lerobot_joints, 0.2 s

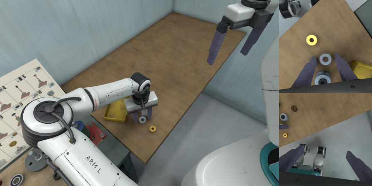R joints 151 27 -122 87 -39 97 -133, 410 -161 317, 0 0 -100, 0 -100 0, 128. L joints 117 33 -126 107 -72 65 63, 437 157 15, 0 0 -100, 1 100 0, 56. Torso joints 306. Base. Camera 95 249 658, 61 -16 -78, -31 -95 -6
{"right_j1.pos": 150.9, "right_j2.pos": 27.2, "right_j3.pos": -122.5, "right_j4.pos": 86.6, "right_j5.pos": -39.0, "right_j6.pos": 97.0, "right_j7.pos": -133.3, "right_grip.pos": 100, "left_j1.pos": 117.0, "left_j2.pos": 32.7, "left_j3.pos": -125.6, "left_j4.pos": 106.6, "left_j5.pos": -72.3, "left_j6.pos": 65.4, "left_j7.pos": 62.5, "left_grip.pos": 44, "t1.pos": 306.1, "forward.pos": 0.0, "left.pos": 0.0, "turn_left.pos": 0.0}

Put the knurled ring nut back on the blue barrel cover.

{"right_j1.pos": 150.9, "right_j2.pos": 27.2, "right_j3.pos": -122.5, "right_j4.pos": 86.6, "right_j5.pos": -39.0, "right_j6.pos": 97.0, "right_j7.pos": -133.3, "right_grip.pos": 100, "left_j1.pos": 117.0, "left_j2.pos": 32.6, "left_j3.pos": -125.6, "left_j4.pos": 106.6, "left_j5.pos": -72.3, "left_j6.pos": 65.4, "left_j7.pos": 62.5, "left_grip.pos": 12, "t1.pos": 306.1, "forward.pos": -0.1, "left.pos": 0.0, "turn_left.pos": 0.0}
